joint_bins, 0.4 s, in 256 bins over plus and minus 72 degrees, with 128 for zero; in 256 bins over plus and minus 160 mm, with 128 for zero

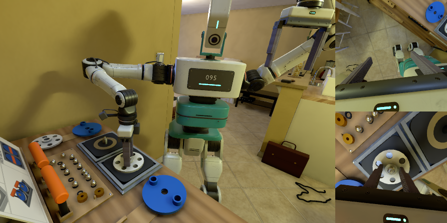R joints 105 77 -117 127 -95 78 -45, 341 -330 843, 0 0 -100, -100 -8 0, 54. L joints 155 44 -103 97 142 -116 60, 294 220 1249, 0 0 -100, 0 -100 0, 128. Torso joints 326. Base. Camera 866 -182 1272, -93 0 -37, -3 100 7

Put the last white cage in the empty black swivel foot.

133 130 133 129 134 135 126 108 128 128 128 128 128 128 128 255 128 128 128 128
